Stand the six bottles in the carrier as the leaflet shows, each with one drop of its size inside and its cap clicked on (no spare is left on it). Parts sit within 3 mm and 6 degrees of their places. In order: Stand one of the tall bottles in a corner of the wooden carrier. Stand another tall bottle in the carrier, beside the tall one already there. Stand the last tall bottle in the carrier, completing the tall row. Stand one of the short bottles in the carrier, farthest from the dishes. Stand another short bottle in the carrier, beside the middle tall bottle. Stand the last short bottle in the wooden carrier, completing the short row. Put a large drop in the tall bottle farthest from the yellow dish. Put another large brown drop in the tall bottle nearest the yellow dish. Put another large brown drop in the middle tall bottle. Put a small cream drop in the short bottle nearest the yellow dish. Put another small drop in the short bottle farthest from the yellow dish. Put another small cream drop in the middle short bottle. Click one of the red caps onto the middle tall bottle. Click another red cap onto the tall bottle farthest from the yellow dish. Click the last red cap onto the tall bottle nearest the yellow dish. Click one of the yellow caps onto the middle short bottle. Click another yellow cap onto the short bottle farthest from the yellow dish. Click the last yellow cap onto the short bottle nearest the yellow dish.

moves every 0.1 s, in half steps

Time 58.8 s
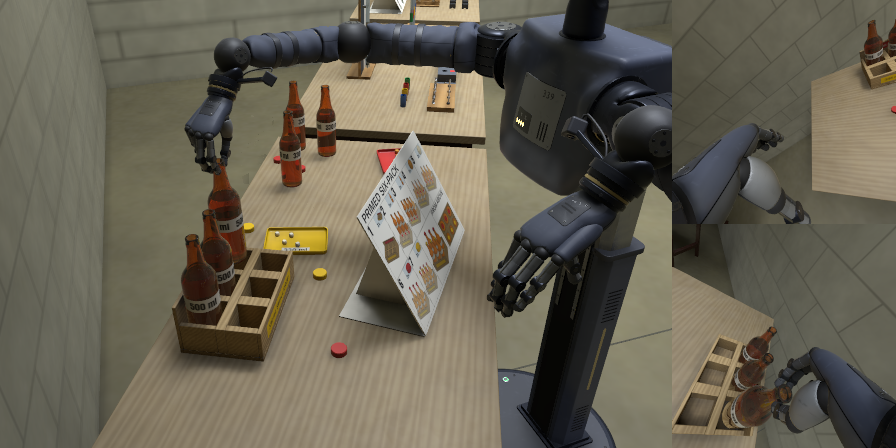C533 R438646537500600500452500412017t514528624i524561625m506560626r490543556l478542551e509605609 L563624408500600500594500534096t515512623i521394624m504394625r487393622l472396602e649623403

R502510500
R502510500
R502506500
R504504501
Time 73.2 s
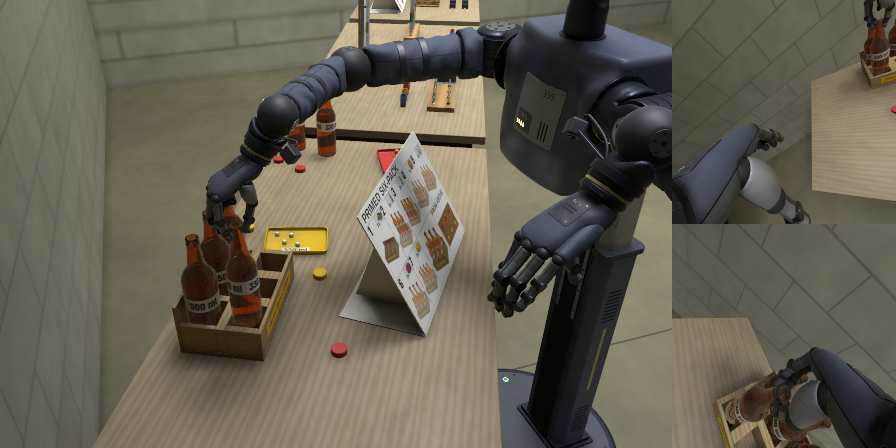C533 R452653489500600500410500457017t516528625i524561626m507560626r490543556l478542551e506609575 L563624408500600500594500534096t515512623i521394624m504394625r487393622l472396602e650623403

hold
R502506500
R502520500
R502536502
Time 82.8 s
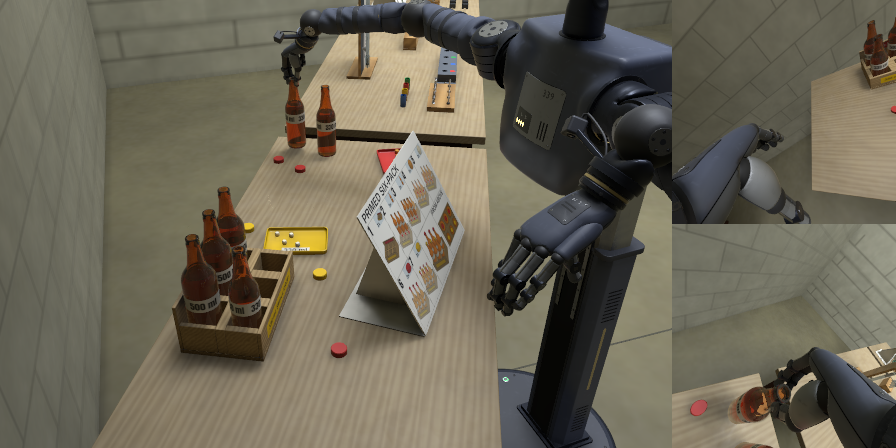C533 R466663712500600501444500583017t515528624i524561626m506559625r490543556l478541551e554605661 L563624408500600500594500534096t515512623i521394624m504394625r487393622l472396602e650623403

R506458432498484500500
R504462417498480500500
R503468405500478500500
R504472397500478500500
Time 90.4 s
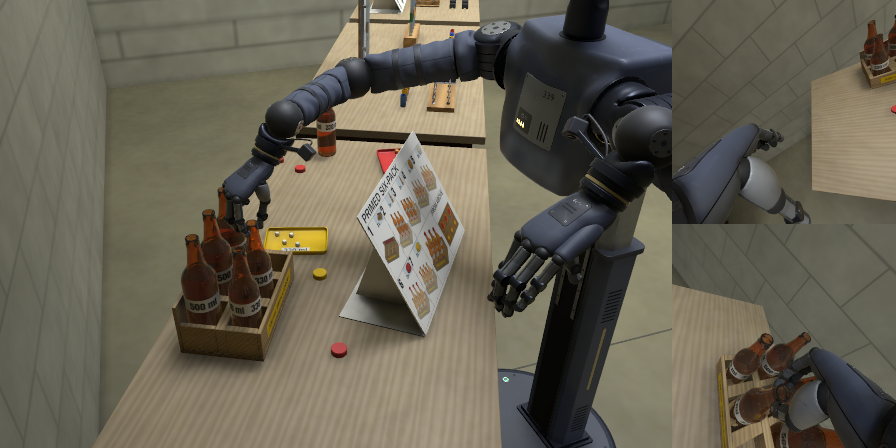C533 R456667511500600500421500439017t515528624i524561626m506559625r490543556l478541551e509623600 L563624408500600500594500534096t515512623i521394624m504394625r487393622l472396602e650623403

hold
hold
R502498500t501512497i499492497m500496498
Rt501500500i500500501m500499500
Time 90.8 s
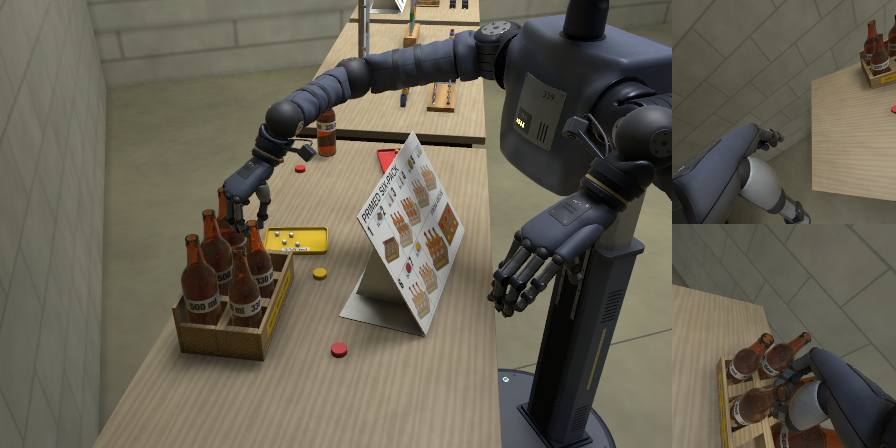C533 R456667511500600500421500439017t515528624i524561626m506559625r490543556l478541551e509623600 L563624408500600500594500534096t515512623i521394624m504394625r487393622l472396602e650623403

Rt500499500i500502500m500502500
R500496500t500498500i499503500m500503500
R500492502t500497499i500504499m500504499
R500486502t500493500i500509500m500510500r500499502l500499501
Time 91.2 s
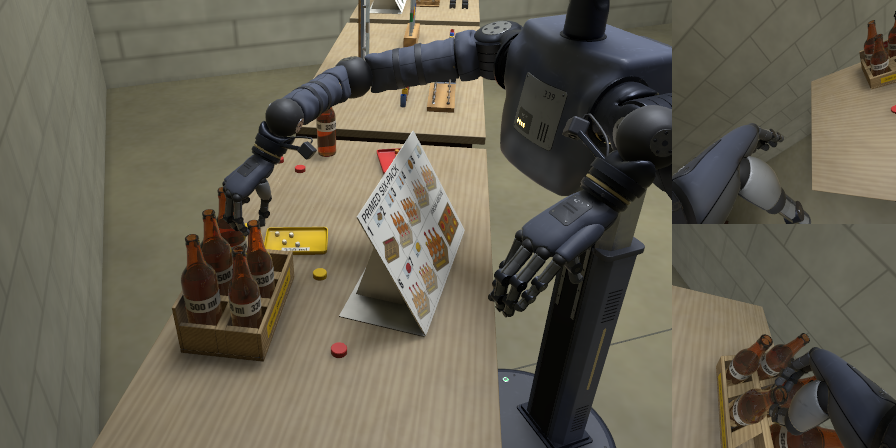C533 R456665511500600500421500439024t515524624i523564626m506562625r490543556l478541551e509622600 L564624408500600500594500534096t515512623i521394624m504394625r487393622l472396602e650623403

R501472506t500485499i500516499m500517500r500497503l501498505
R505460515t500479500i500521499m500523500r500498506
R511456539500504500500t500480500i500521500m500522500r500499504l500499503
R514462564500508500500t500490500l500500502
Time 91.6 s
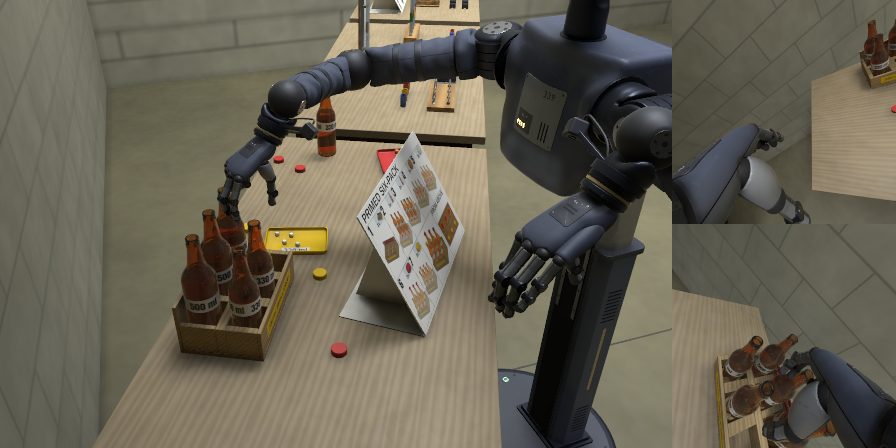C533 R457657517500600500419499441075t515501624i524590626m506590625r490540562l478539556e509619604 L564624408500600500594500534096t515512623i521394624m504394625r487393622l472396602e650623403

R518474591500512500500i500506500r500500502l500500502
R525482611500514498500r500500502e532484596
R525488617500514498500r500500502l501500502
R525490619500514498500r500500502
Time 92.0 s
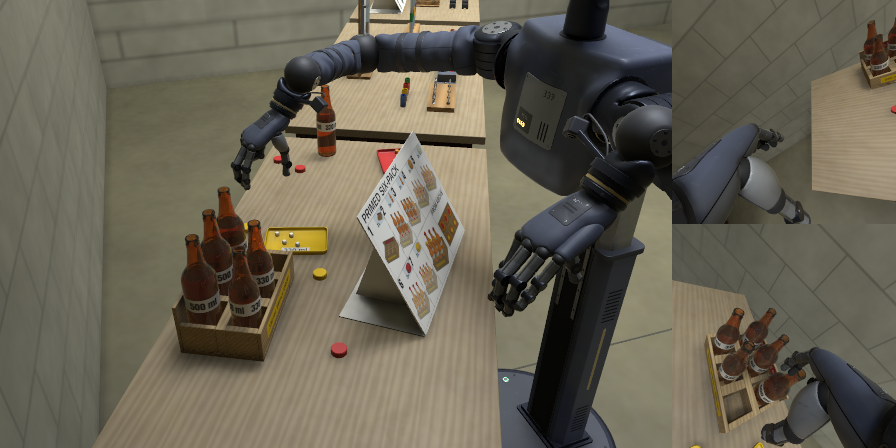C533 R462653538499600500414499449079t515500624i524593626m506593625r490540564l478539558e516616624 L563624408500600500594500534096t515512623i521394624m504394625r487393622l472396602e650623403

R525494619500514498500r500500502l500500502
R523496619500514500500
R521500618502514498500l500500501
R519502618500514498500
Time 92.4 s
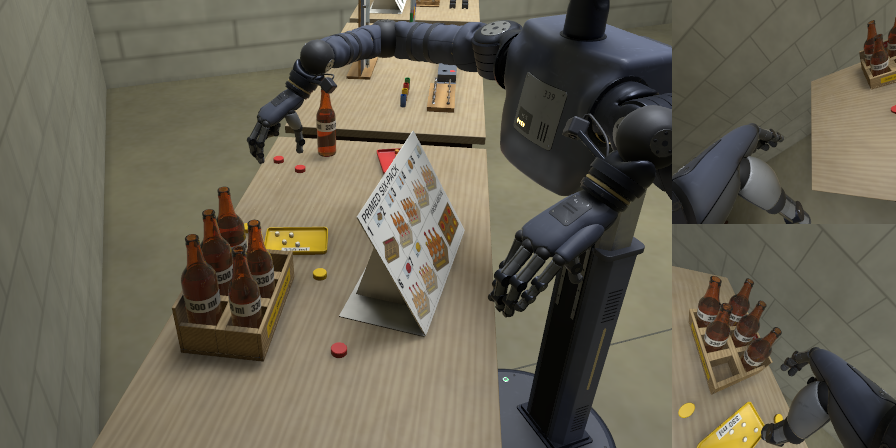C533 R468652568500600500408500460079t515500624i524593626m506593625r490540566l478539560e530613644 L564624408500600500594500534096t515512623i521394624m504394625r487393622l472396602e650623403

R519504620500514500500
R521504620500514498500
R521502618500514498500
R519502618500514500500
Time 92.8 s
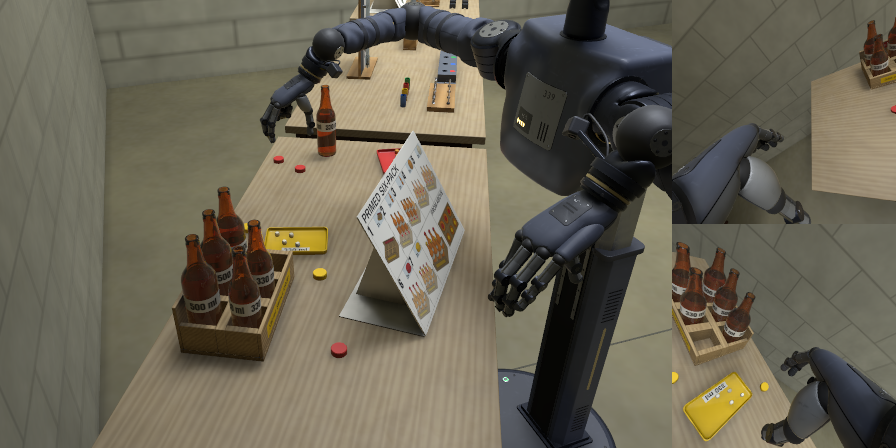C533 R472653595500600500405500470079t515500624i524593626m506593625r490540566l478539560e549607659 L564624408500600500594500534096t515512623i521394624m504394625r487393622l472396602e650623403

R519504618500516500500
R519504618500516500500
R519504620500514500500e579468524
R519504620502514498500
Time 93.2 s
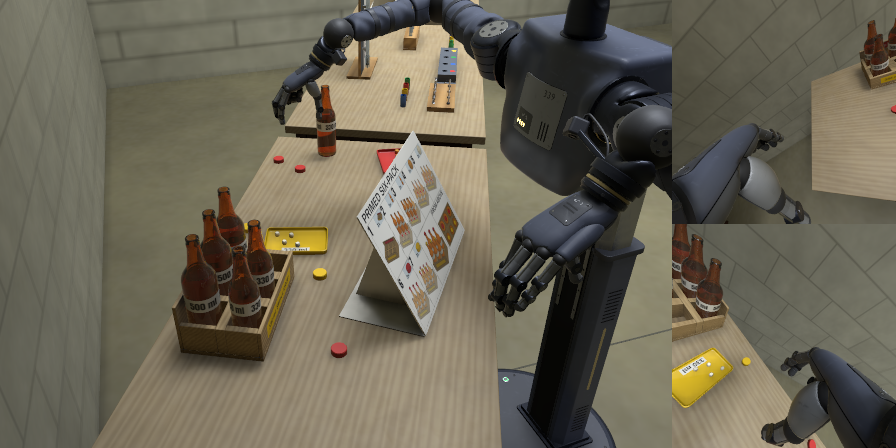C533 R476654622500600500402500481079t515500624i524593626m506593625r490540566l478539560e568598666 L564624408500600500594500534096t515512623i521394624m504394625r487393622l472396602e650623403

R519502618500514498500
R521504618500514500500
R519504620502516500500
R519502620500516500500e542490502
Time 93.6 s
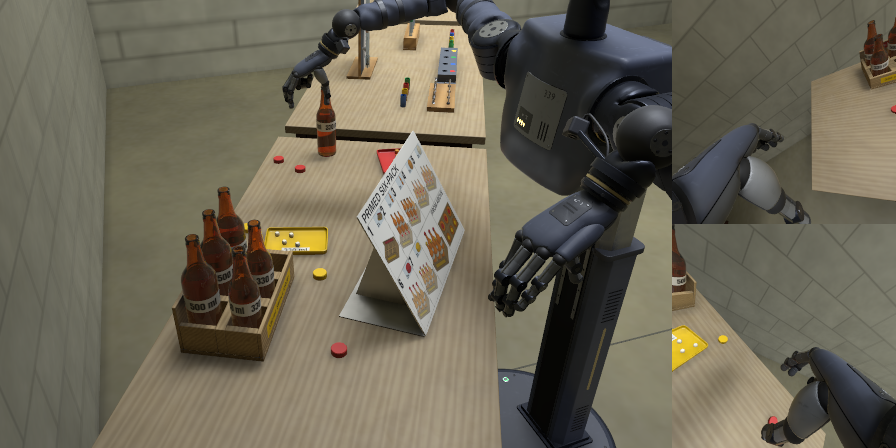C533 R481655648500600500400500493079t515500624i524593626m506593625r490540566l478539560e581593668 L564624408500600500594500534096t515512623i521394624m504394625r487393622l472396602e650623403

R519502618500514500500e538496502
R519504618500514500500e528500502
R521504620500514500500
R519504620502514500500
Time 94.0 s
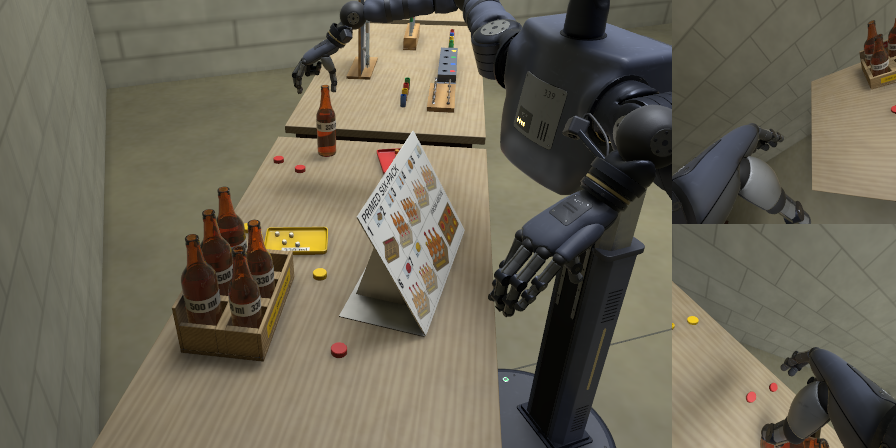C533 R485655675500600499400500504079t515500624i524593626m506593625r490540566l478539560e587593668 L564624408500600500594500534096t515512623i521394624m504394625r487393622l472396602e650623403

R519504618502516498500
R519502616500516500500
R517502606500514500500
R514502591502510500500
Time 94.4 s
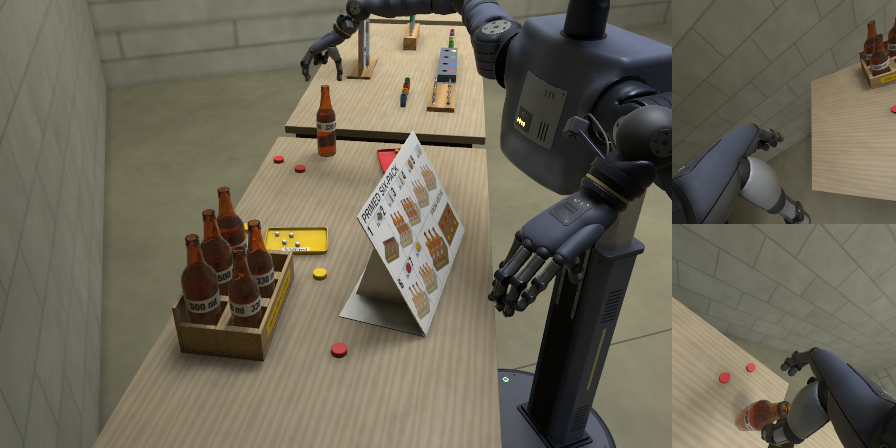C533 R490656700500600499401500515079t515500624i524593626m506593625r490540566l478539560e587595668 L564624408500600500594500534096t515512623i521394624m504394625r487393622l472396602e650623403

R510502563502508500500
R507502538
R503500515
hold
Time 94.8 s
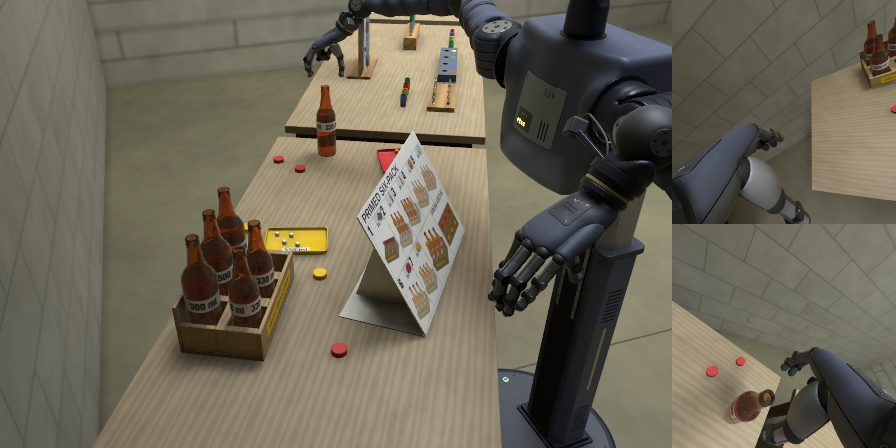C533 R491656707500600500401500517079t515500624i524593626m506593625r490540566l478539560e584597668 L564624408500600500594500534096t515512623i521394624m504394625r487393622l472396602e650623403

hold
hold
hold
R498500500
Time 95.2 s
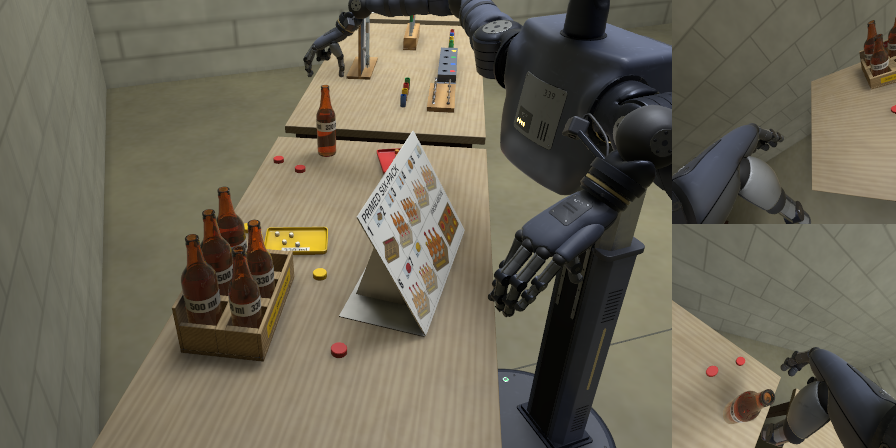C533 R491656707500600500401500517079t515500624i524593626m506593625r490540566l478539560e584597668 L564624408500600500594500534096t515512623i521394624m504394625r487393622l472396602e650623403

hold
hold
R500500500
hold
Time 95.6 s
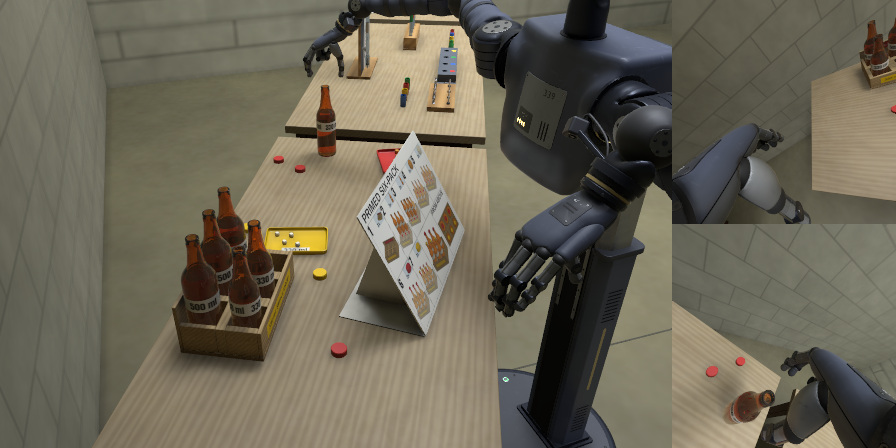C533 R491656707500600500401500517079t515500624i524593626m506593625r490540566l478539560e584597668 L564624408500600500594500534096t515512623i521394624m504394625r487393622l472396602e650623403

R500504500t500506501i500497500m500496500
R500520500t500514501i500489500m500488500
R500536500t500513500i500489500m500488500
R498548502t500509500i500489500m500488500
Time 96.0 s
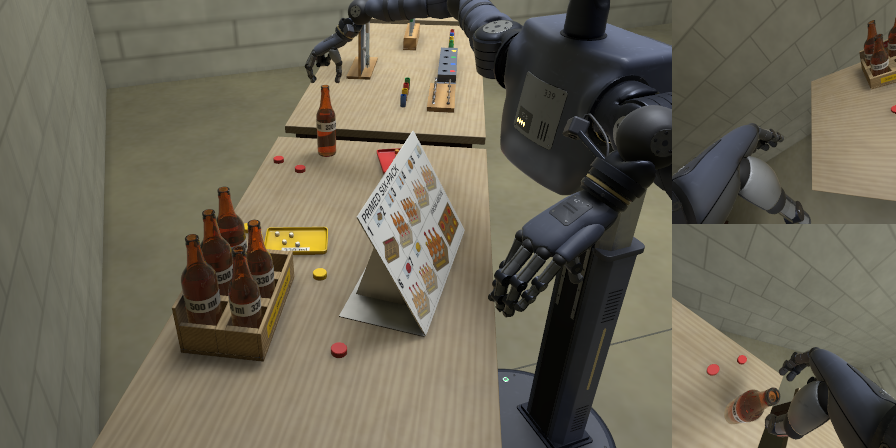C533 R491662707500600500401500517055t515513625i524582626m506581625r490540566l478539560e583598668 L564624408500600500594500534096t515512623i521394624m504394625r487393622l472396602e650623403

R500554502t500509500i500489500m500488500
R500540500t500509500i500488500m500488500
R500520500t500509500i500487500m500488500
R500506500t500511500i500487500m500487500
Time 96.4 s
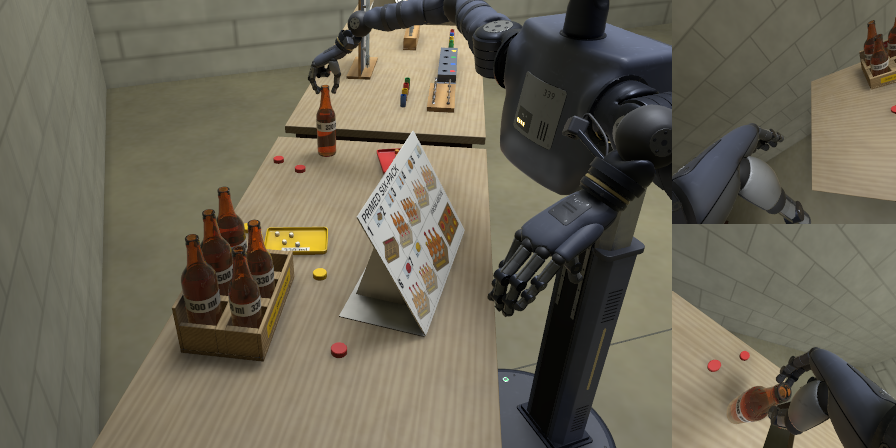C533 R490669707500600500401500517029t515523625i524567626m506566626r490540566l478539560e581600668 L564624408500600500594500534096t515512623i521394624m504394625r487393622l472396602e650623403

Rt500511500i500494500m500494500
Rt500511499m500495499
Rt500504498i499496498m500497498l500500499
Rt501511496i498490497m499492496r500500498l501500497
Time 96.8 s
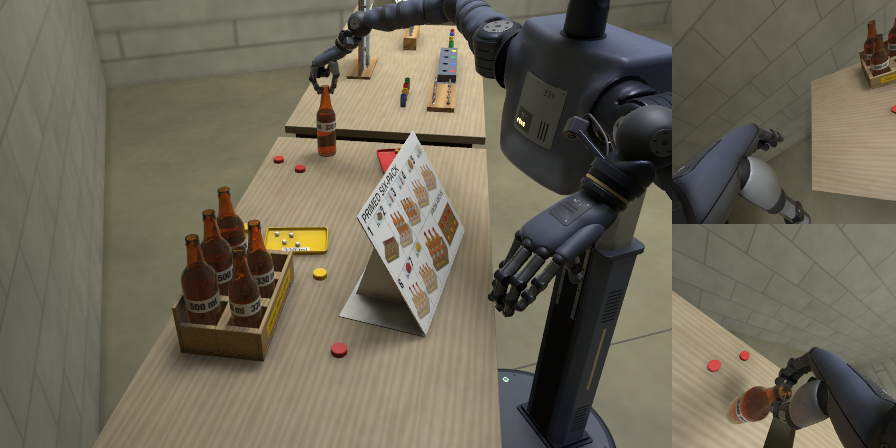C533 R490669707500600500401500517019t515528625i524563625m506562625r490540566l478539559e581600668 L564624408500600500594500534096t515512623i521394624m504394625r487393622l472396602e650623403

Rt502519492i498486495m499488494r500500497
Rt502520493i498488496m500490495r500500497l501501497
Rt502521493i498487496m500490496r500500497
Rr500500497l500500498
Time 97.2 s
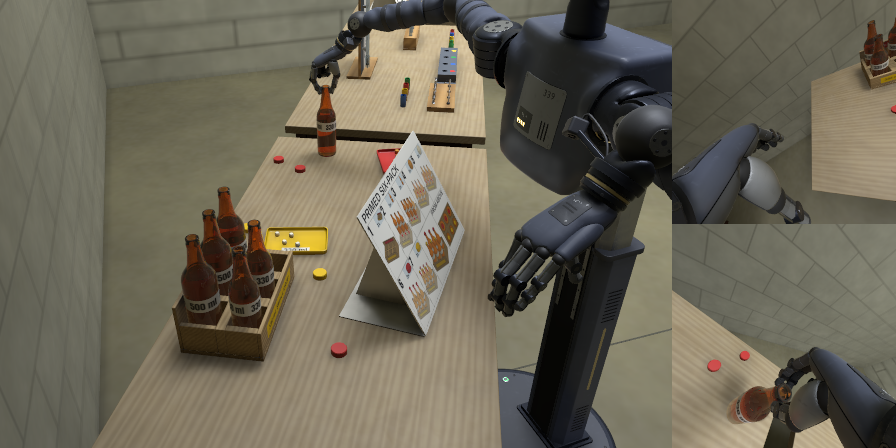C533 R490670707500600500401500517017t515529624i524562625m506560625r490540562l479540556e581600668 L563624408500600500594500534096t515512623i521394624m504394625r487393622l472396602e650623403

Rr500500497l500500498
hold
R502498498t502522493r500501497l500501498
hold
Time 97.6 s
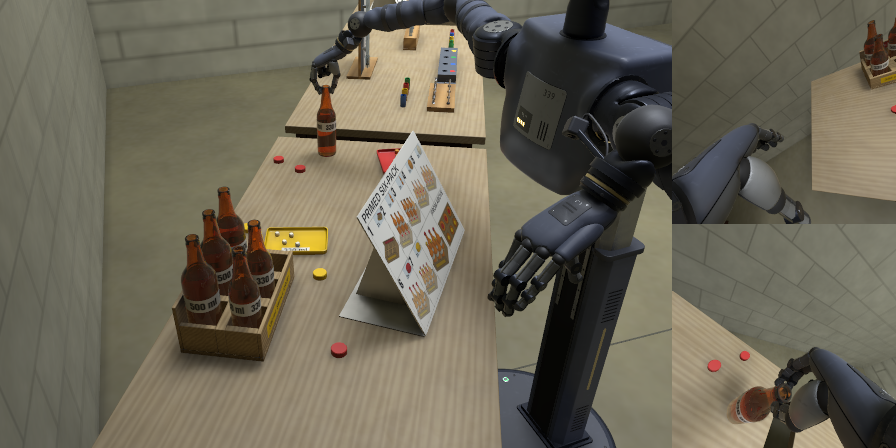C533 R490669707500600500401500517017t515529624i524562625m506560625r490540558l479540553e582600668 L563624408500600500594500534096t515512623i521394624m504394625r487393622l472396602e650623403

hold
Rr500501499l500501498
hold
R500496500
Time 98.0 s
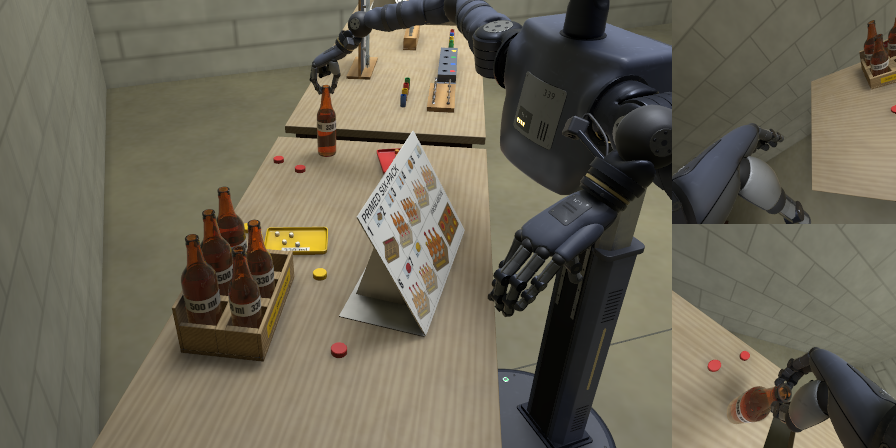C533 R490669707500600500401500517017t515529624i524562625m506560625r490541557l478542551e582600668 L563624408500600500594500534096t515512623i521394624m504394625r487393622l472396602e650623403

R500490500r499501499
R501482496
R500472490
R497464475500496500500
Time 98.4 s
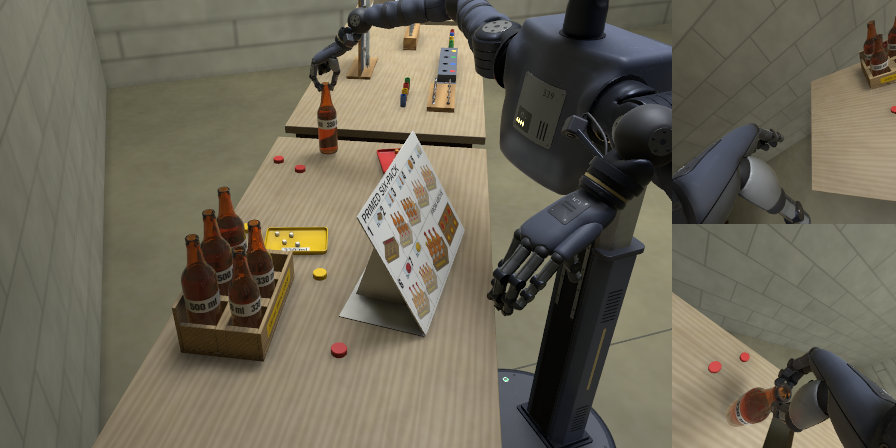C533 R490666706500600500401500517017t515529624i524562626m506560625r490542556l478542551e583599668 L563624408500600500594500534096t515512623i521394624m504394625r487393622l472396602e650623403

R494456460500490500500
R491456443500486500500
R488458430500484500500
R486462416500480500500
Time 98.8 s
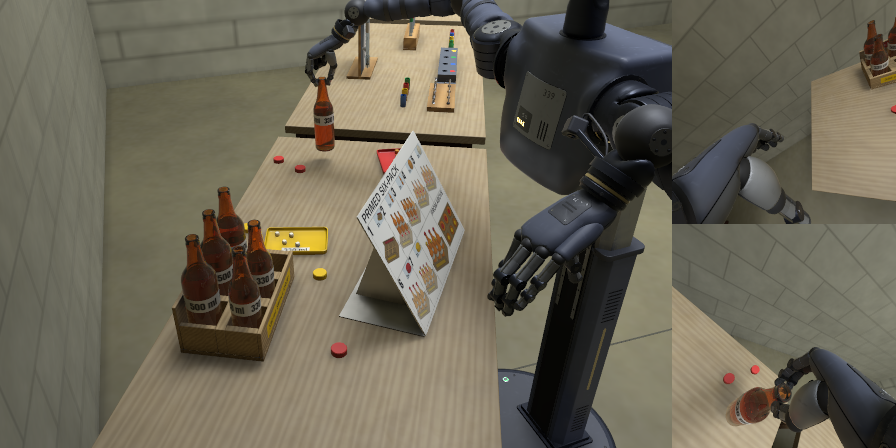C533 R488658692500600500400500505017t515529624i524562626m506560625r490542556l478542551e586596668 L563624408500600500594500534096t515512623i521394624m504394625r487393622l472396602e650623403

R485468403500476500500
R483470394498474500500
R483470392498474500500e492504500
R483472394500474500500
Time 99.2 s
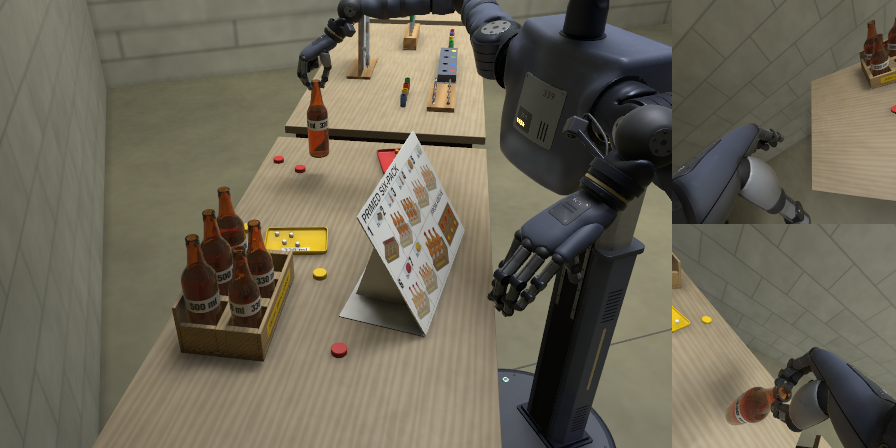C533 R484652669500600500401500486017t515529624i524562626m506560625r490542556l478542551e586595668 L563624408500600500594500534096t515512623i521394624m504394625r487393622l472396602e650623403

R483472394500476500500
R483472394498476500500
R483472394498474500500
R483472394498474500500
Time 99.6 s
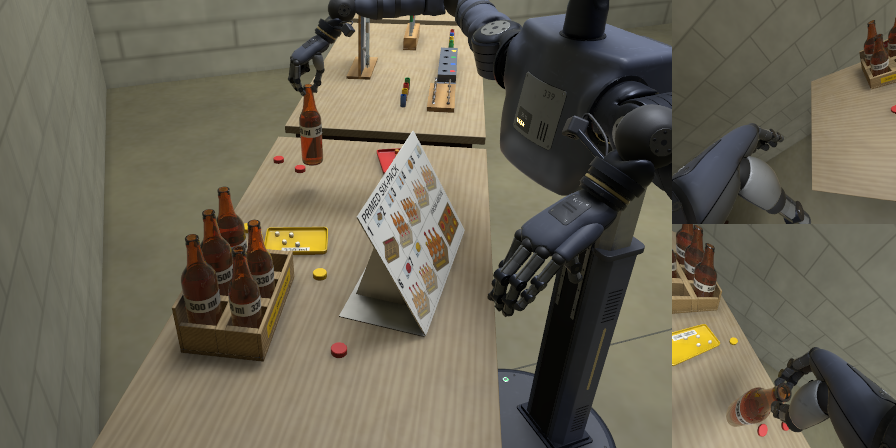C533 R479646646500600500406500467017t515529624i524562626m506560625r490542556l478542551e581595668 L563624408500600500594500534096t515512623i521394624m504394625r487393622l472396602e650623403

R483474394500474500500
R483478394500474500500
R485482393498476500500
R485484393500476500500
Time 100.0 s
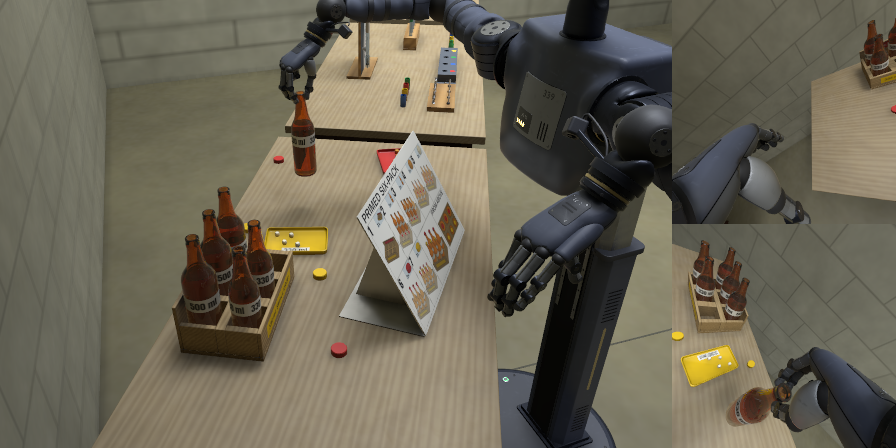C533 R475643622501600500414501449017t515529624i524562626m506560625r490542556l478542551e570598666 L563624408500600500594500534096t515512623i521394624m504394625r487393622l472396602e650623403

R487486393500474500500
R487490391498474502500
R487492391498474502500
R487492391500476500500
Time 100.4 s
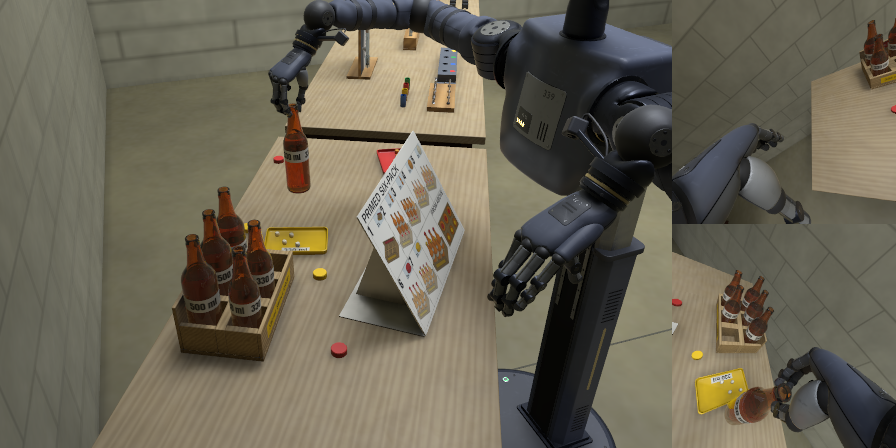C533 R472642598500600500426500433017t515529624i524562626m506560625r490542556l478542551e555603662 L563624408500600500594500534096t515512623i521394624m504394625r487393622l472396602e650623403

R487490391500476500500
R487492393500474500500e422518454
R487492393500474500500e425514448
R487492391500474502500e424512440
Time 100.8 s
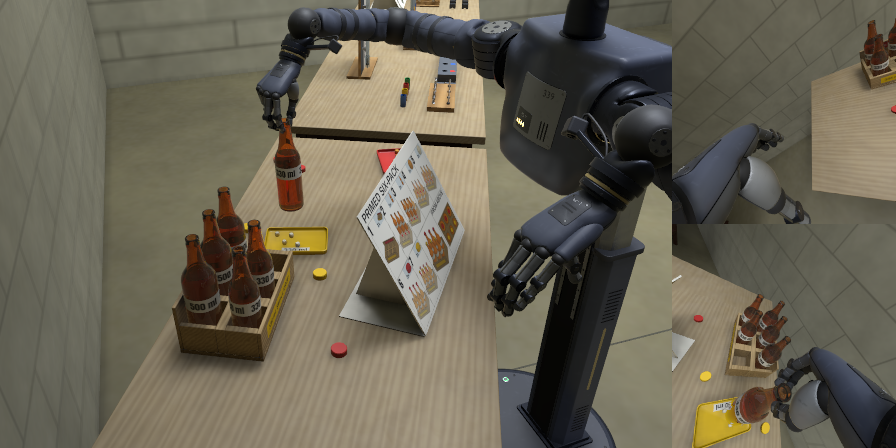C533 R469641574500600500440500420017t515529624i524562626m506560625r490542556l478542551e538608652 L563624408500600500594500534096t515512623i521394624m504394625r487393622l472396602e650623403

R487492391498476502500e428512434
R487494393498476500500e431508429
R486498395500474500500
R485502401500476502500
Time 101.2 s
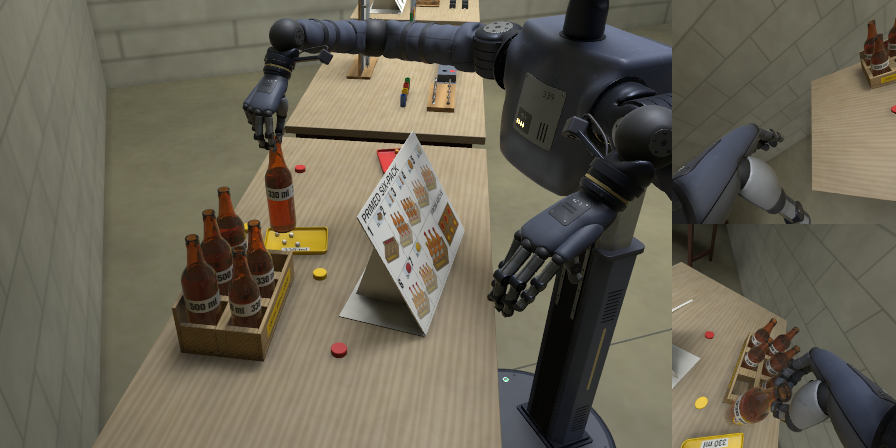C533 R466640553501600500455500411017t515529624i524562626m506560625r490542556l478542551e523610636 L563624408500600500594500534096t515512623i521394624m504394625r487393622l472396602e650623403

R485506413500480502500
R486508430500482502500
R488510447500484500500
R491510464500490500500t503521493i498486495r500501499
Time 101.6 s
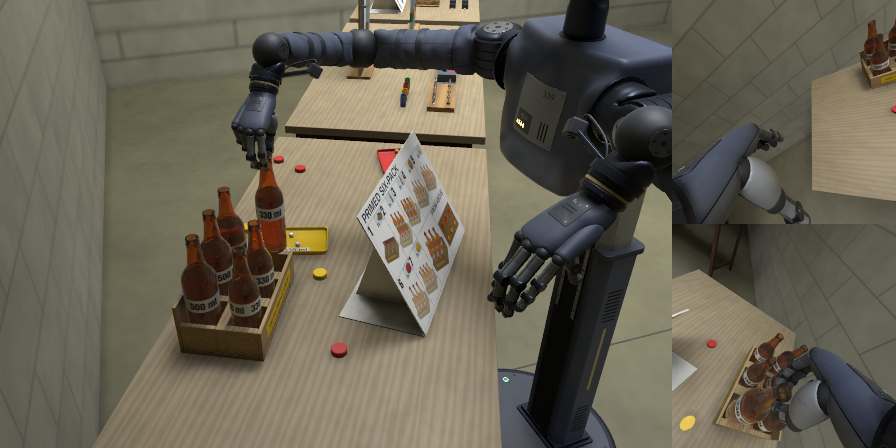C533 R462644536501600500469501405017t515529624i524562626m506560625r490542556l478542551e514612622 L563624408500600500594500534096t515512623i521394624m504394625r487393622l472396602e650623403

R494508478498494502500
R498504489
hold
hold
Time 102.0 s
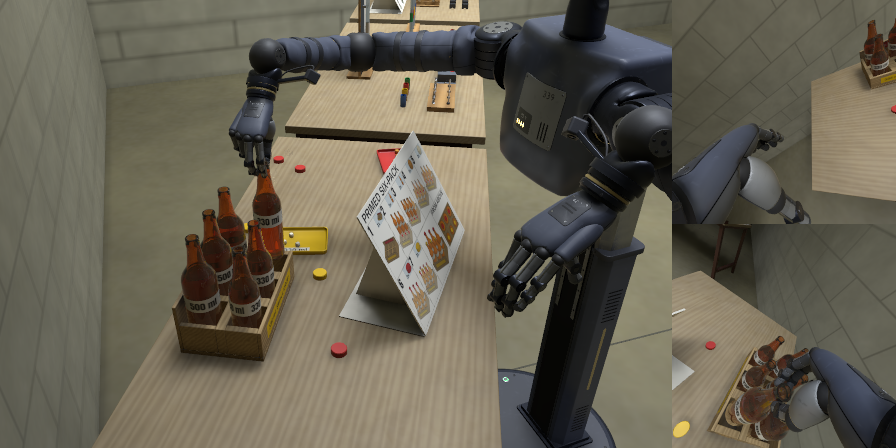C533 R461645533500600499471499404017t515529624i525562626m506560625r490543556l478542551e513614619 L563624408500600500594500534096t515512623i521394624m504394625r487393622l472396602e650623403

R502494502502500500500
hold
hold
hold
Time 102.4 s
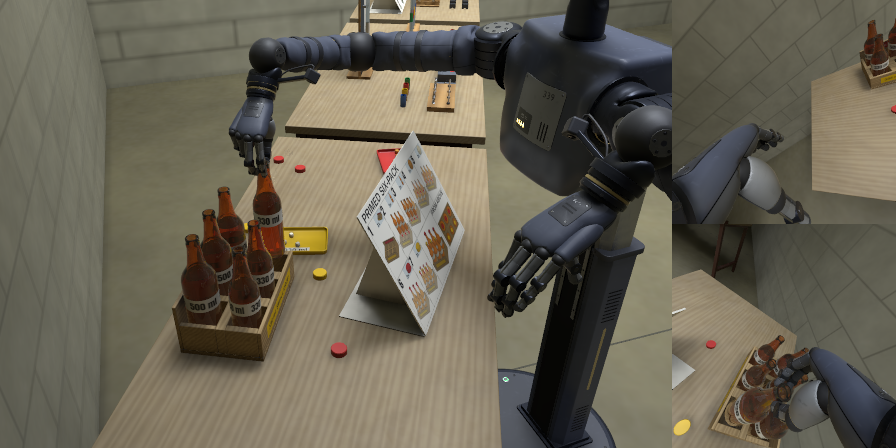C533 R461645534500600500471500404017t515529624i525562626m506560625r490543556l478542551e513613619 L563624408500600500594500534096t515512623i521394624m504394625r487393622l472396602e650623403

hold
hold
R500498500
R498502498
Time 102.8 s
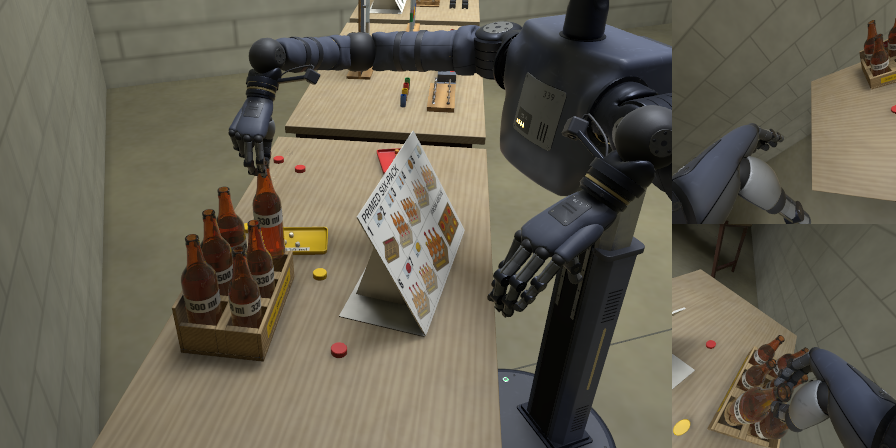C533 R461645534500600500471500404017t515529624i525562626m506560625r490543556l478542551e513613619 L563624408500600500594500534096t515512623i521394624m504394625r487393622l472396602e650623403

R498508498
R500510500
R500510500
R500510500
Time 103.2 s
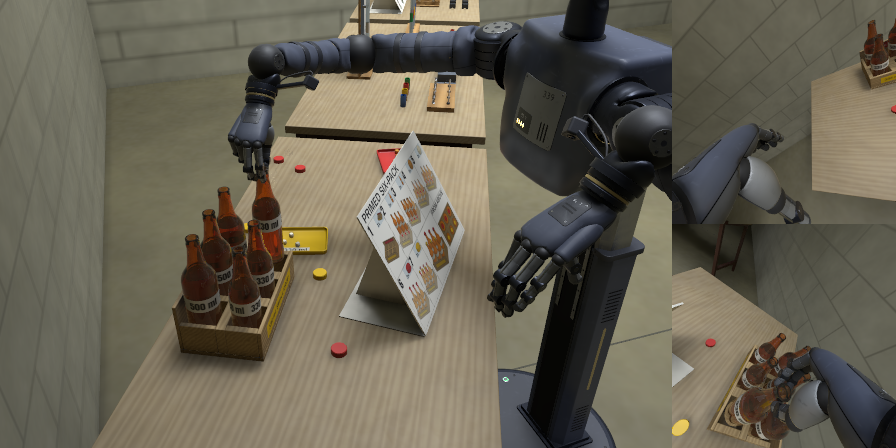C533 R460649533500600500471500404017t515529624i525562626m506560625r490543556l478542551e513615618 L563624408500600500594500534096t515512623i521394624m504394625r487393622l472396602e650623403

R500510500
R500510500
R502512500
R502512500
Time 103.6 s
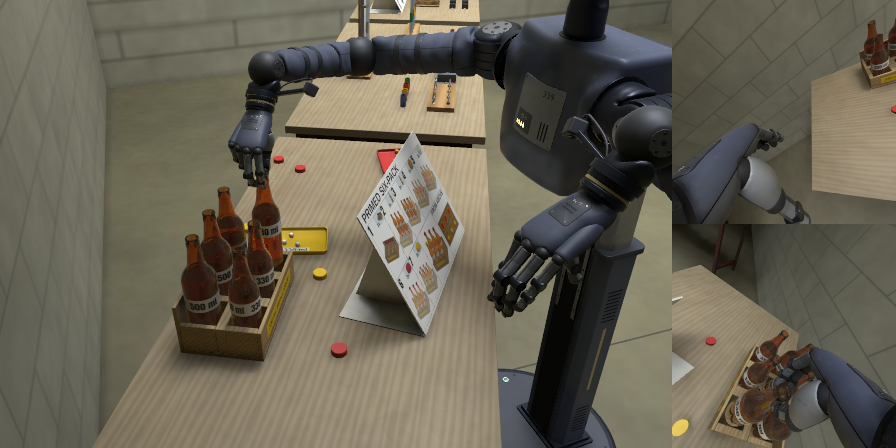C533 R460652533500600500471500404017t515529624i525562626m506560625r490543556l478542551e513616618 L563624408500600500594500534096t515512623i521394624m504394625r487393622l472396602e650623403

R502508500
R502504500
hold
Ri497486495m500491497
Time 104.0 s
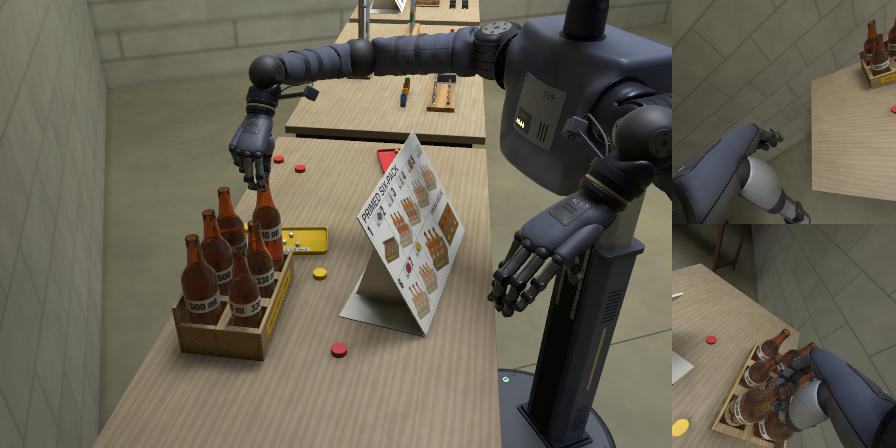C533 R460654533500600500471500404017t515529624i525562626m506560625r490543556l478542551e513617618 L563624408500600500594500534096t515512623i521394624m504394625r487393622l472396602e650623403

hold
hold
R502508500
R502522500
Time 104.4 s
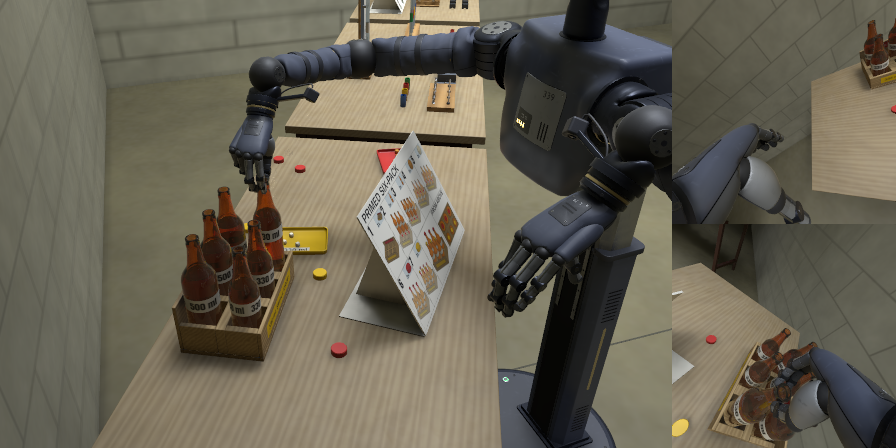C533 R460656533500600500471500404017t515529624i525562626m506560626r490543556l478542551e513618618 L563624408500600500594500534096t515512623i521394624m504394625r487393622l472396602e650623403

R502536500e502510500
R500542500e504514501
R502540500e504514501
R502530500e504514501
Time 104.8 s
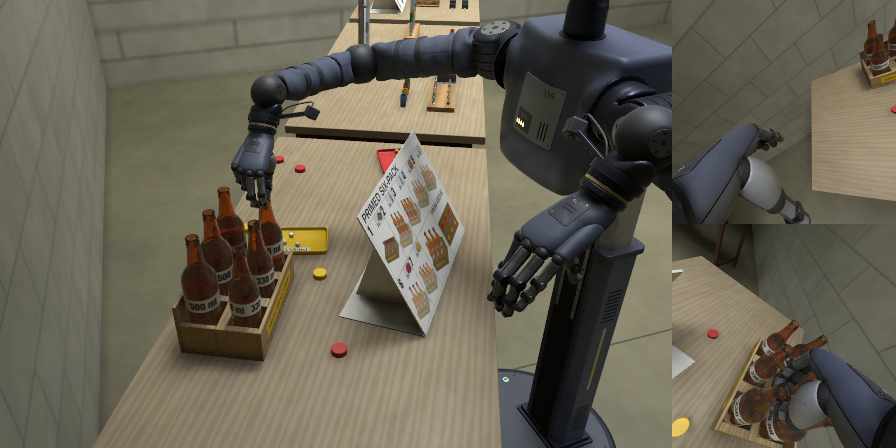C533 R460665533500600500471500404017t515529624i525562626m506559626r490543556l478542551e514621619 L563624408500600500594500534096t515512623i521394624m504394625r487393622l472396602e650623403

R502516500e502508500
R502506498e500502500
Re500498500
hold
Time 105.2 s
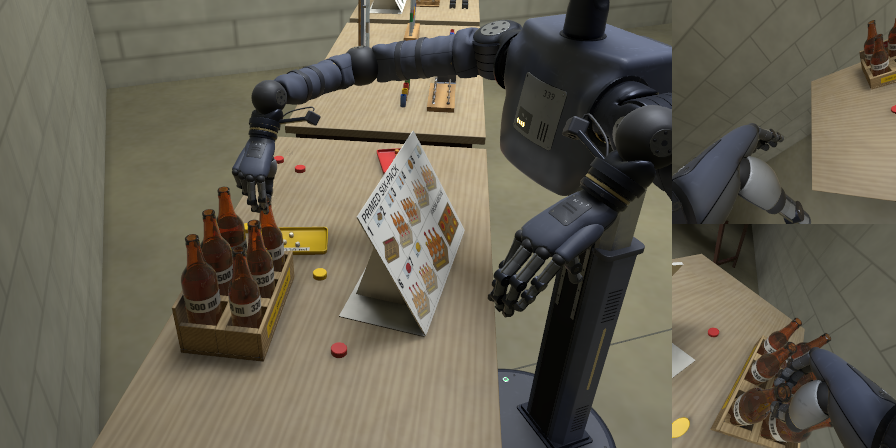C533 R460667533500600500471500404017t515529624i525562626m506559626r490543556l478542551e514622619 L563624408500600500594500534096t515512623i521394624m504394625r487393622l472396602e650623403

hold
hold
R500500500t501511497i498493498m500496498
Rt500501500i500499500m500499500
